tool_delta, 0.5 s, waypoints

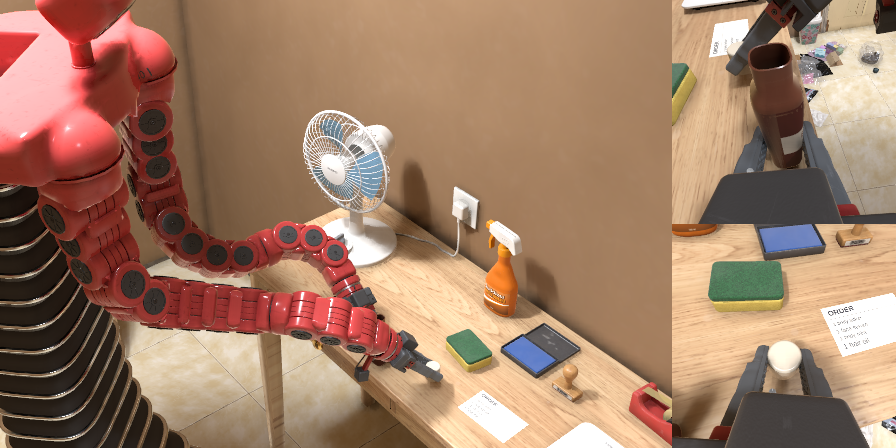R 179 1401 1420, 67 71 23, 33 0 -95, 30. L 72 1412 1492, 45 57 -68, -84 0 -55, 32. Camera 1447, -1 58 81, 100 2 0

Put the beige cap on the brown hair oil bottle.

R557458394521512484470 L500500500500500500469
